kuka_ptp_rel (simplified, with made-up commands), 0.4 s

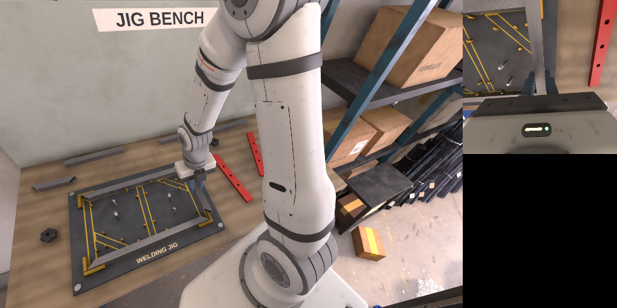R joints 2 22 139 -1 20 11, 397 -10 66, -2 0 -100, -21 -98 1, 20. Torso joints 562. Base. Camera 57 222 671, 46 -51 -73, -65 -76 12

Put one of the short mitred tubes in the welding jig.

PTP_REL {A1 -0.37, A2 2.46, A3 -0.18, A4 0.12, A5 -2.18, A6 0.50}
GRIP(0.0)
